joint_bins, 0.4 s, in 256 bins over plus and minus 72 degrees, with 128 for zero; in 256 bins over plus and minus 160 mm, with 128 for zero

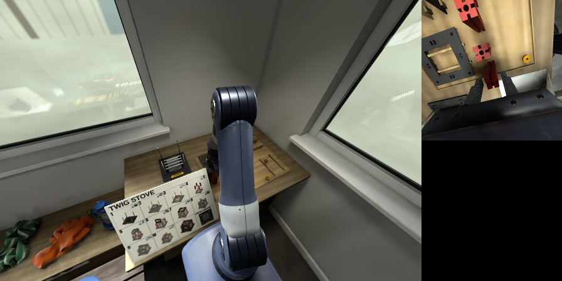R joints 16 39 105 0 36 -107, 424 -104 125, 0 0 -100, -100 -2 0, 42. Torso joints 583. Base. Camera 16 118 813, 66 -31 -69, -43 -90 0

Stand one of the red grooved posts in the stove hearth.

128 130 128 128 126 128 97 128 128 128 128
